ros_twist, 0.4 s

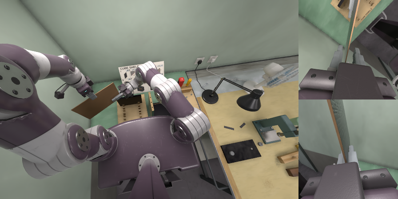R 360 178 1151, -50 87 0, 87 50 1, 7. L 320 244 1319, 1 1 -100, -87 -50 -1, 30. Base. Camera 2 -9 1843, 41 -8 -91, -18 -98 0

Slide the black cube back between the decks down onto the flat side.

right_twist: {linear: {x: -0.001, y: 0.001, z: -0.025}, angular: {x: 0.00, y: 0.00, z: 0.00}}
right_gripper: {position: 0.000}
left_twist: {linear: {x: 0.000, y: 0.000, z: 0.036}, angular: {x: 0.00, y: 0.00, z: 0.00}}
left_gripper: {position: 0.030}
cmd_vel: {linear: {x: 0.000, y: 0.000}, angular: {z: 0.000}}
